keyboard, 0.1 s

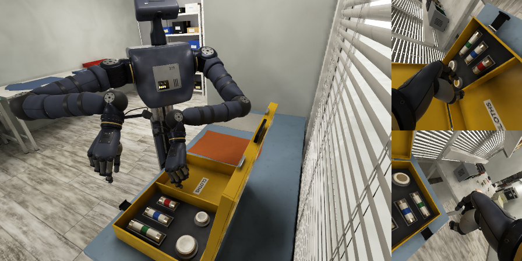R -276 385 456, -15 99 -3, -2 -4 -100, 18, tips 15 24 124, 15 70 125, 7 44 74, -10 40 66, -22 39 59. L -78 493 530, 34 94 -7, 38 -7 92, 18, tips 15 -24 124, 15 -70 126, 6 -44 74, -10 -41 66, -22 -39 60. Base. Camera 622, -3 48 88, 100 7 0

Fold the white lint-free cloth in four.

R> x1 L> d4 r2 j1 x1
